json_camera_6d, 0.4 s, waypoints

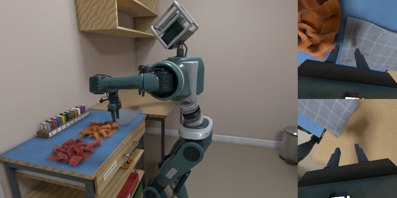R -62 -40 1517, -5 95 30, -54 -28 79, 44. L -225 135 1250, 4 94 33, 28 -33 90, 46. Base. Camera 1303, -2 -96 -27
{"right": {"position": [-0.062, -0.040, 1.517], "rotation": [-0.840, 0.118, -0.530, -0.540, -0.280, 0.794], "gripper": 0.044}, "left": {"position": [-0.225, 0.135, 1.250], "rotation": [-0.960, -0.055, 0.274, 0.277, -0.330, 0.903], "gripper": 0.046}, "base": [0.000, 0.000, 0.000]}

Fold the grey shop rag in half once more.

{"right": {"position": [-0.062, -0.040, 1.517], "rotation": [-0.840, 0.118, -0.530, -0.540, -0.280, 0.794], "gripper": 0.044}, "left": {"position": [-0.223, 0.163, 1.263], "rotation": [-0.960, -0.053, 0.274, 0.275, -0.328, 0.903], "gripper": 0.046}, "base": [0.000, 0.000, 0.000]}
